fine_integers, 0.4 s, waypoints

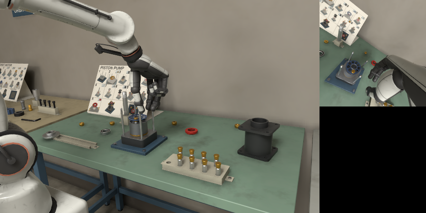R 502 -103 185, -7 0 -100, 99 -13 -7, 27, tips 21 43 176, 34 91 178, 9 91 178, -14 57 94, -31 56 84. Base. Camera -209 -585 432, 82 49 -28, 50 -86 -5
50223,-10296,18494,-23312,-20395,813,2664,2129,4258,17639,3355,9052,17813,937,9051,17809,-1428,5733,9375,-3090,5607,8373,0,0,0

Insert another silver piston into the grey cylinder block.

43880,-24493,13038,-25726,-18009,-15,2677,2129,4257,17637,3371,9109,17826,939,9042,17810,-1430,5731,9348,-3027,5583,8405,14,-10,0
